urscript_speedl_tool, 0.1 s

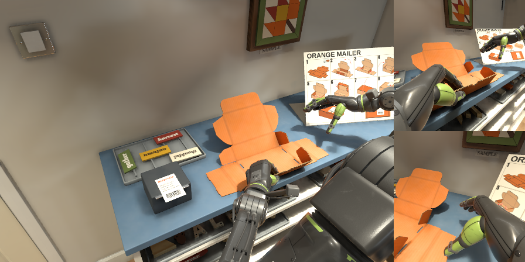R 421 521 784, -61 79 -5, -43 -27 86, 96, tips 15 -12 123, 21 106 124, 4 106 125, -13 107 122, -27 101 104. L 223 583 568, 60 66 46, 16 47 -87, 0, tips 15 -42 124, 20 -55 126, 5 -53 125, -12 -51 121, -27 -50 110. Base. Camera 620, -2 58 82, 100 4 0

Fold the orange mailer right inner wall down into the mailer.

speedl(in_tool([0.000, 0.000, 0.000, 0.00, 0.00, 0.00]), a=5) # right
rq_move(0) # right
set_thumb([0.000, 0.000, 0.000]) # right
set_index([0.000, 0.000, 0.000]) # right
set_middle([0.000, 0.000, 0.000]) # right
set_ring([0.000, 0.000, 0.000]) # right
set_little([0.000, 0.000, 0.000]) # right
speedl(in_tool([0.000, 0.000, 0.000, 0.00, 0.00, 0.00]), a=5) # left
rq_move(255) # left
set_thumb([0.000, 0.000, 0.000]) # left
set_index([0.000, 0.000, 0.000]) # left
set_middle([0.000, 0.000, 0.000]) # left
set_ring([0.000, 0.000, 0.000]) # left
set_little([0.000, 0.000, 0.000]) # left
set_base([0.000, 0.000, 0.00])
